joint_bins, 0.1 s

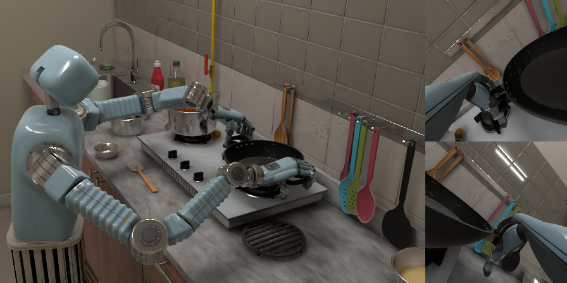R joints 56 44 -27 89 26 -41 34, 762 -139 86, 48 12 -87, 84 21 50, 60, tips 17 34 127, 25 117 127, 7 105 128, -11 102 122, -28 105 106. L joints 79 54 -46 103 43 -100 72, 637 169 101, -1 0 -100, -94 -35 1, 62, tips 16 -47 129, 25 -127 127, 6 -123 128, -11 -121 122, -28 -123 106. Torso joints 346. Camera 283 -1386 779, 16 91 -39, 99 -16 3

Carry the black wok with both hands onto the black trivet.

128 128 128 129 128 127 128 77 128 132 128 128 126 128 128 127 128 128 128 128 128 128 128 128 128 128 128 128 128 128 111 128 128 128 128 128 128 128 128 128 128 128 128 128 128 128 128
